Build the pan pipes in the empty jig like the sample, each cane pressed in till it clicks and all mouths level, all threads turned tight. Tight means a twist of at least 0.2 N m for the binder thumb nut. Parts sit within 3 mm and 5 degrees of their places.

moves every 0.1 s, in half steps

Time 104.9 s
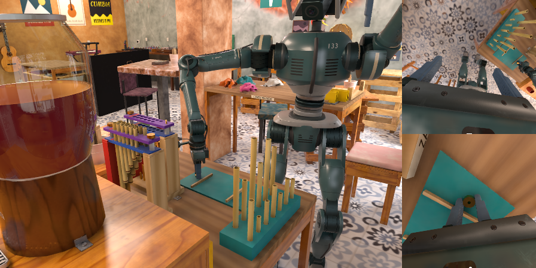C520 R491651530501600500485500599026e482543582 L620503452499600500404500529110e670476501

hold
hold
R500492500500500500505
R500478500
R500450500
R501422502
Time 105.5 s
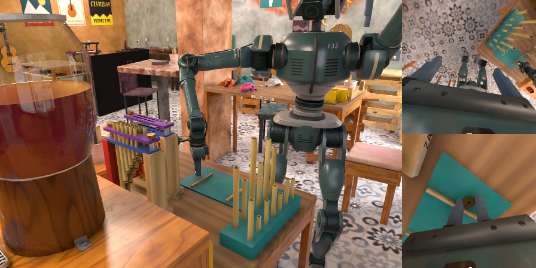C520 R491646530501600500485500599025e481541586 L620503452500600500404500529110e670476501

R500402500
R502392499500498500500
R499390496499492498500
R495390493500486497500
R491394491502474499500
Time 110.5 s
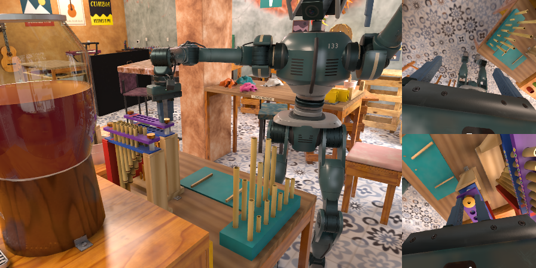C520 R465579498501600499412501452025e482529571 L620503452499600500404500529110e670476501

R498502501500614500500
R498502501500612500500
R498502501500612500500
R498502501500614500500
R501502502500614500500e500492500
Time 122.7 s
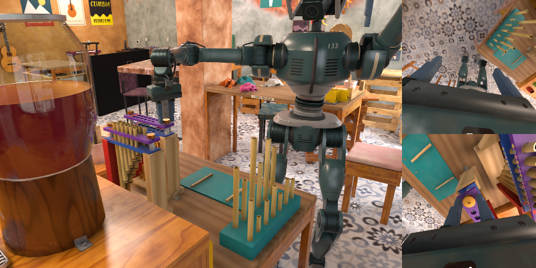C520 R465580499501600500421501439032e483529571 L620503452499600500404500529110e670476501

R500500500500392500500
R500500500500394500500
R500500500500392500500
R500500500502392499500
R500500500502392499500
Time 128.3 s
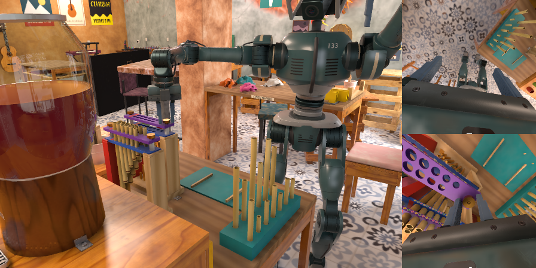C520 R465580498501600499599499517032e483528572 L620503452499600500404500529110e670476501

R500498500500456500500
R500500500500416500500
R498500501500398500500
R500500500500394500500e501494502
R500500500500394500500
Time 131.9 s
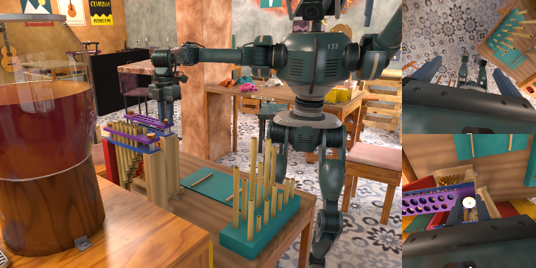C520 R465580499500600499581499442026e482529572 L620503452499600500404500529110e670477501

hold
R500500500500500500495
hold
R500500500500508500500
R500500500500544500500
R500500500500584500500
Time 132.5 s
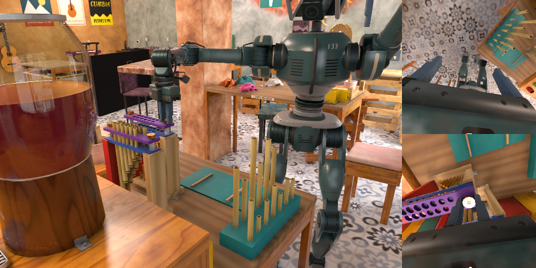C520 R465580499500600499567499426025e482529572 L620503452499600500404500529110e670477501

R500500500500604500500
R500500500500608500500e500492497
R500500500500606500500
R498500501500608500500
R498500501500608500500
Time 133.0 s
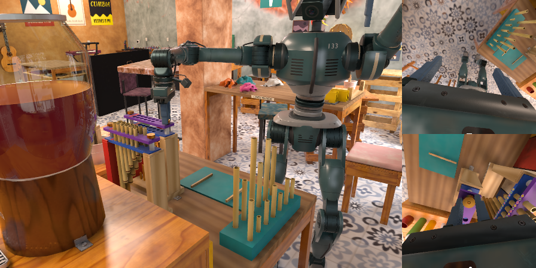C520 R465580498501600500486500401025e483529571 L620503452499600500404500529110e670476501

R498500501500606500500
R498500501500608500500
R498500501500610500500
R498500501500608500500
R498502501501608502500e501494502
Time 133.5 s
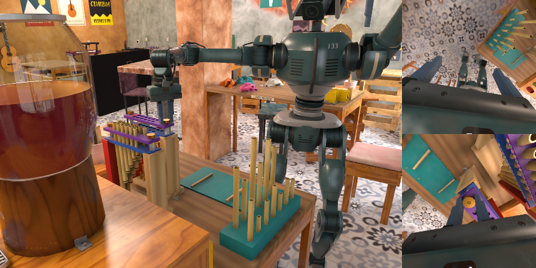C520 R465580498502600500406501466025e483529571 L620503452499600500404500529110e670476501

R498502501501608502500
R498500501500608500500
R498500501500606500500
R501502502501606502500
R501502502501608502500
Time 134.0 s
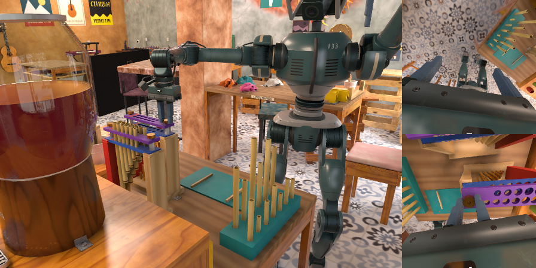C520 R465580498501600499419501559025e483529571 L620503452499600500404500529110e670476501

R500500500500608500500
R500500500500606500500e500494500
R500500500501608502500
R500500500501608502500
R500500500500608500500
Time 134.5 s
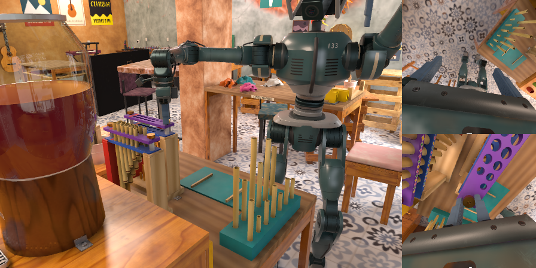C520 R465580499501600499505501600025e482528572 L620503452499600500404500529110e670476501

R500502500500606500500
R500502500500606500500
R500502500500608500500e501492502
R500502500500608500500
R500502500500608500500
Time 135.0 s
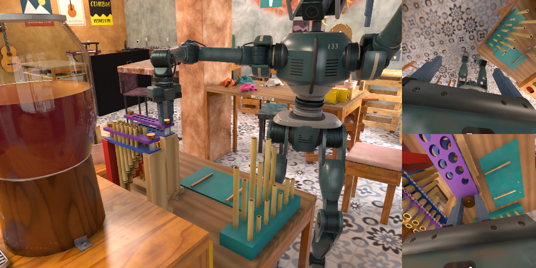C520 R465580499501600499585499552025e483528572 L620503452499600500404500529110e670477501

R500502500500602500500
R499502498500564500500
R499502498500524500500
hold
hold
R500502500500500500510
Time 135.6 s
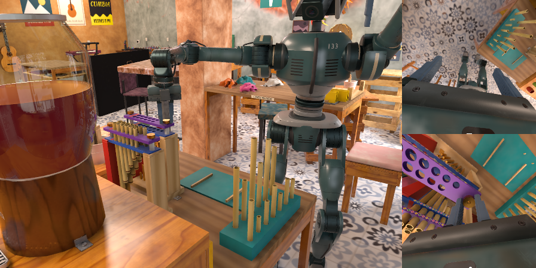C520 R465580499501600499599499516025e483528572 L620503452499600500404500529110e670476501

R500502500500500500507
hold
hold
R500498500500494500500
R500498500500456500500
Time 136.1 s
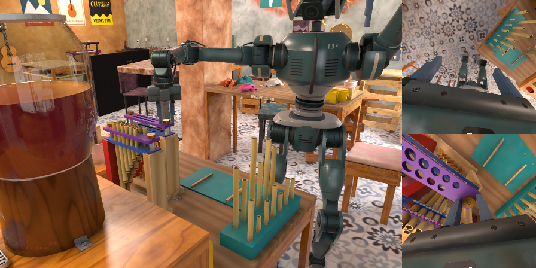C520 R465581499501600499598499518032e483528572 L620503452499600500404500529110e670476501

R500500500500416500500
R500500500500396500500
R500500500500394500500
R500500500500392500500e500498500
R500500500500392500500
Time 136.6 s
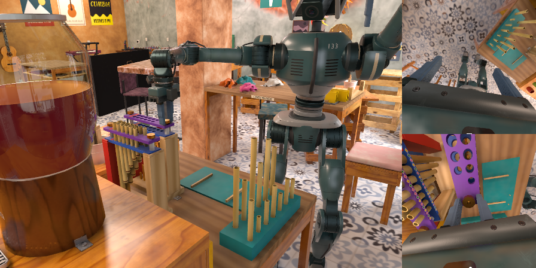C520 R465581499501600499550500587032e482529572 L620503452499600500404500529110e670476501

R500500500500392500500
R500500500500392500500
R500500500500392500500
R500500500500392500500
R500500500500392500500e501492502
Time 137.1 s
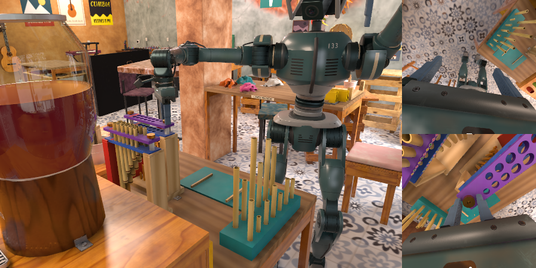C520 R465580499501600500456501590032e482529572 L620503452499600500404500529110e670476501

R500500500500392500500
R500498500500392500500
R500500500500392500500
R500500500500392500500
R500500500500392500500
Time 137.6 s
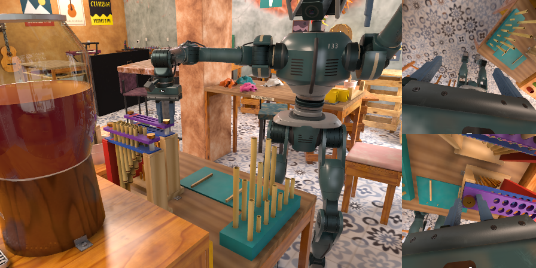C520 R465580498501600499401501513032e482529572 L620503452499600500404500529110e670476501

R500502500502392499500
R500500500502392499500
R500500500500392500500
R500500500499392498500e500494500
R500500500500392500500
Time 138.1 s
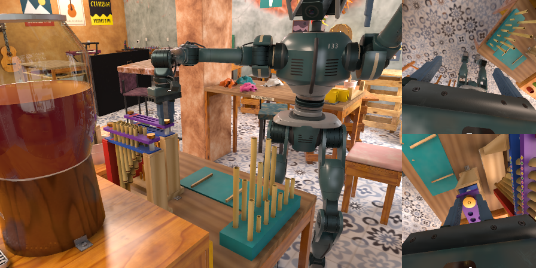C520 R465581499501600500435500424032e482529572 L620503452499600500404500529110e670476501

R499500498500392500500
R500502500502394499500
R500500500502394499500
R500498500500392500500
R500500500500392500500
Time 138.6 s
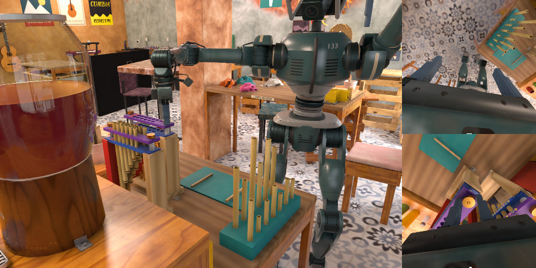C520 R465580498501600500526500403032e482529571 L620503452499600500404500529110e670476501

R500500500500392500500
R500500500500398500500
R500500500500436500500
R500500500500476500500
R500500500500496500500
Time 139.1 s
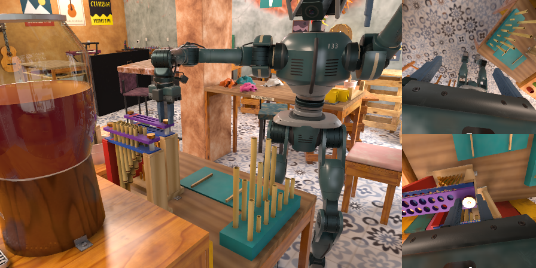C520 R465581499500600499581499441032e482530572 L620503452499600500404500529110e670476501

hold
R500500500500500500495
hold
R500500500500500500495
hold
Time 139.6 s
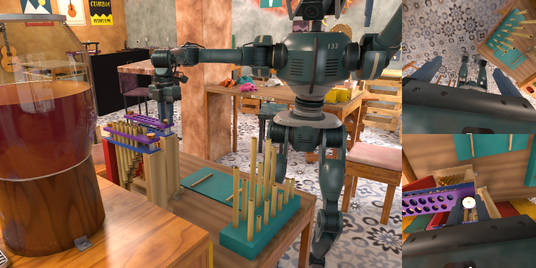C520 R465581499500600499581499442025e482530572 L620503452499600500404500529110e670476501

R500500500500508500495e500490497
R500500500500546500500
R500500500500588500500
R500500500500608500500
R500500500500612500500
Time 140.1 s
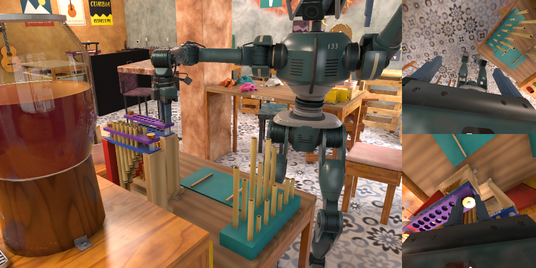C520 R465581498501600500541499409025e483529572 L620503452499600500404500529110e670477501

R500500500500612500500
R500500500500612500500
R500500500500614500500
R500500500500614500500e501492502
R500500500500612500500
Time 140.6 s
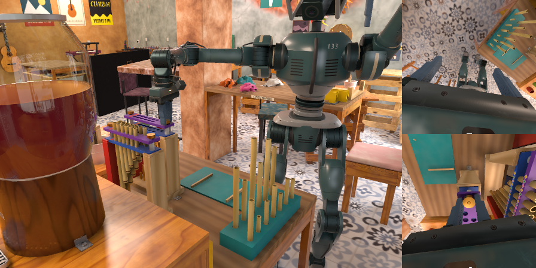C520 R465581498501600500452500412025e483529571 L620503452499600500404500529110e670477501

R500500500500612500500
R500500500500612500500
R498500501501614502500
R498500501501614502500
R500500500501612502500
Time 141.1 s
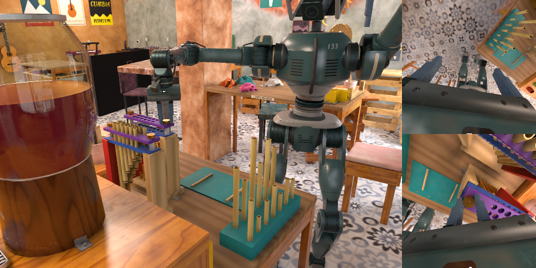C520 R465581498502600500400502506025e483529571 L620503452499600500404500529110e670477501

R500500500498612501500
R500500500498612501500e500492503
R500500500501612502500
R500500500500614500500
R500500500500614500500
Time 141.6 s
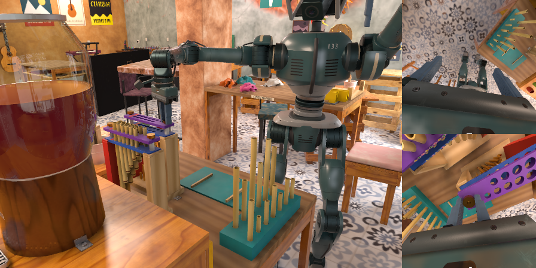C520 R465581498501600499445501583025e483528572 L620503452499600500404500529110e670477501

R500500500500612500500
R500500500500612500500
R500500500500614500500
R500502503500614500500e499496498
R500502503500614500500
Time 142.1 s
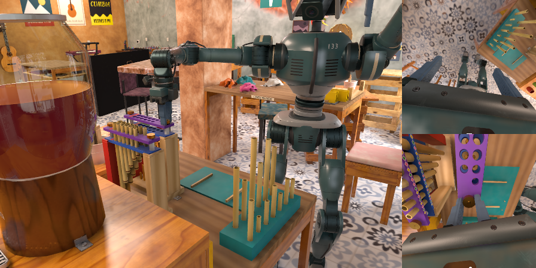C520 R465581498501600499552500586024e482529572 L620503452499600500404500529110e670476501

R500500500500614500500
R500500500500606500500
R500500500500568500500
hold
hold
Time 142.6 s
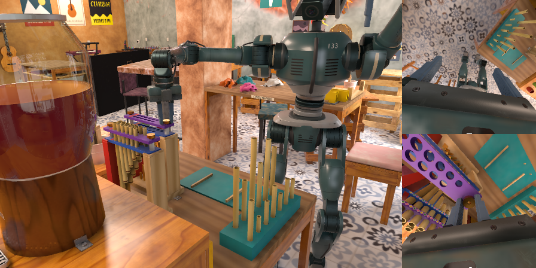C520 R465581499501600499595500531025e482528572 L620503452499600500404500529110e670476501

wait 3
R502502499
hold
hold
R502502499502502499510
R502502499500502500507
R500502500500500500500
hold
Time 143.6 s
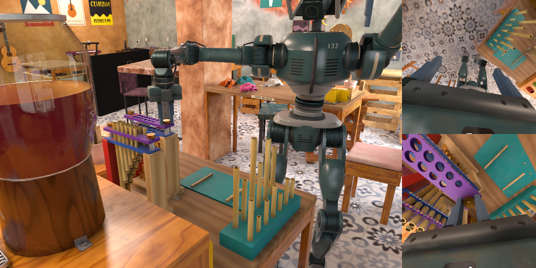C520 R465581498501600499595499531025e482528572 L620503452499600500404500529110e670476501

R500502500
hold
hold
hold
R500490500
R500476500
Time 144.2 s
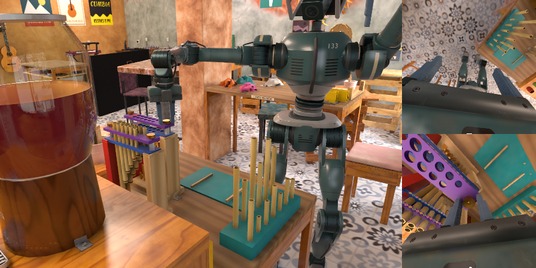C520 R465580498501600499595499531032e483528572 L620503452499600500404500529110e670476501

R508468494501490502500
R523468481504472502500
R538474468507454503500e510480463
R549486458508438504500e514482454
R556494455509430506500e516484454
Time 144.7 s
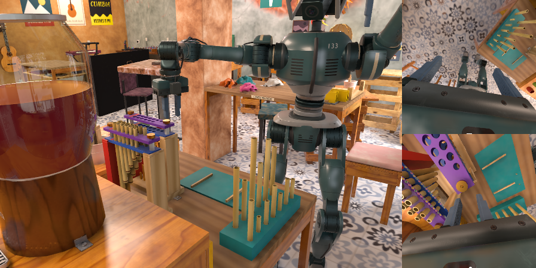C520 R472574493498600503581500558032e484525565 L620503452500600500404500529110e670476501

R560500453509428509500
R561500451506428508500
R562500453506428508500
R561498454504428509500
R561498454503428510500
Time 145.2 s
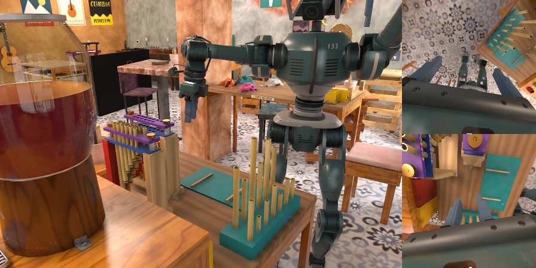C520 R489573480487599504527500596032e489522553 L620503452500600500404500529110e670476501

R564500455501428512500
R565500454500428510500
R565500454498428511500
R568498454497428510500
R567498457494428509500
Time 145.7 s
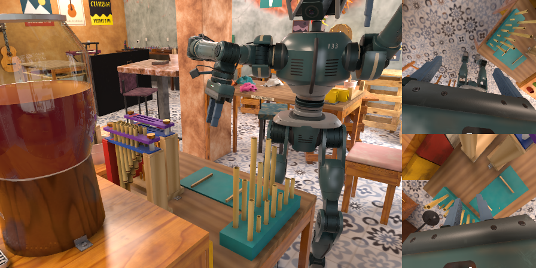C520 R506573468478597491462500593032e494521545 L620503452500600500404500529110e670476501

R570498457494426509500e515492480
R573500458493428507500
R573498458492428506500
R574500459492428506500
R572498463489432505500
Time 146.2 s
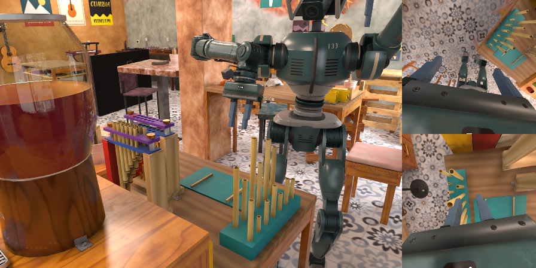C520 R525573457485594471413501549032e498521539 L620503452499600500404500529110e670476501

R564500469491440504500
R545500477494458502500
R526498489497476500500
R509500496
hold
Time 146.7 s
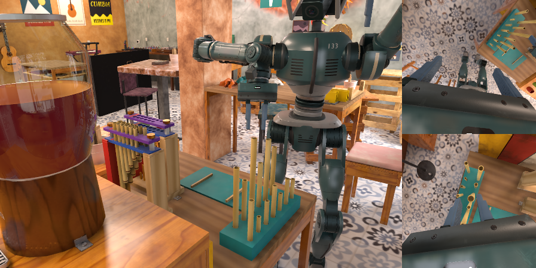C520 R536573452494592462402501517032e499522537 L620503452499600500404500529110e670476501

R500500500500500500500
hold
R498508501
R496524501
R494538499499500498500
R496540498
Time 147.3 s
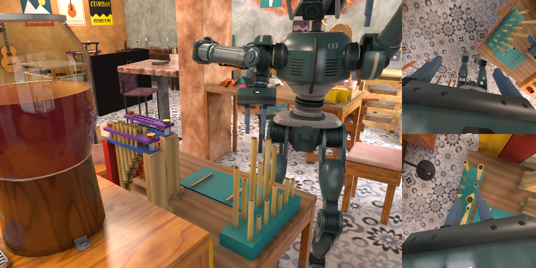C520 R535577452495592462401501517032e499525537 L620503452499600500404500529110e670476501

R498530501
R500514500
R500502500498500501500
hold
hold
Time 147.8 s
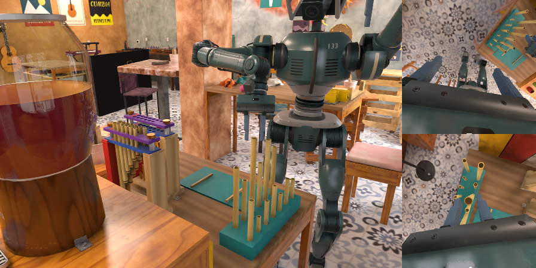C520 R535581452495592461402502517032e498526537 L620503452499600500404500529110e670476501

R500500500500500500496
hold
R500500500500500500496
hold
R500500500500500500496
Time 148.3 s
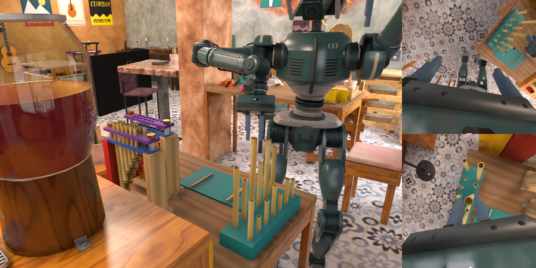C520 R535581452495592461402502517024e498526537 L620503452499600500404500529110e670476501

hold
R500500500500500500496
hold
R500500500500500500496
hold
R500500500500500500496
hold
R500490500
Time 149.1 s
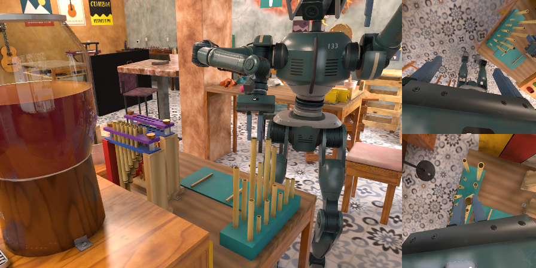C520 R535581452495592461402502517016e498526537 L620503452499600500404500529110e670476501

R500474500
R502446499e504468502
R502416499
R500396500
R500388500
